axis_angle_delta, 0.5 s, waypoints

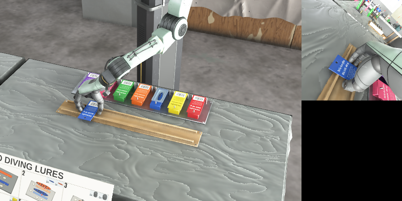R 51 -555 25, -3 -2 -100, -86 -51 3, 61, tips 20 16 149, 31 96 150, 8 96 150, -14 49 79. Base. Camera 1192 -1241 1113, -58 53 -62, 66 75 2

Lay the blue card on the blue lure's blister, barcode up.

position: 0.0 0.0 0.0; rotation: 0.22 0.42 -0.88 0.5; gripper: 5.4; thumb: 0.0 0.4 0.0; index: 0.0 -0.4 0.0; middle: -0.1 -0.3 0.0; ring: 0.0 0.0 -0.1
base: 0.0 0.0 0.0
